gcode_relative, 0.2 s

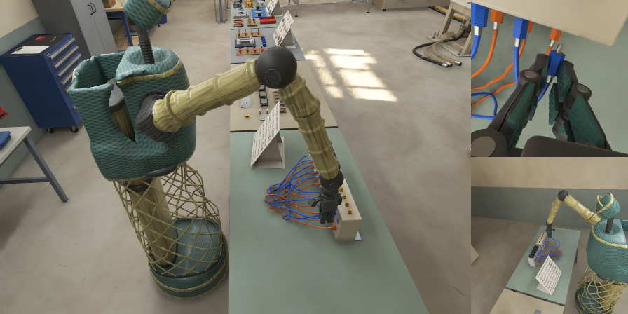R 713 -453 130, 6 0 -100, -9 -100 0, 13. Base. Camera 307 -1196 1141, 4 76 -65, 99 -10 -5

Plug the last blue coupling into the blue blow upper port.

G91 G1 X2.9 Y-0.8 Z-13.6 A0.0 B0.0 C0.0 S0.0
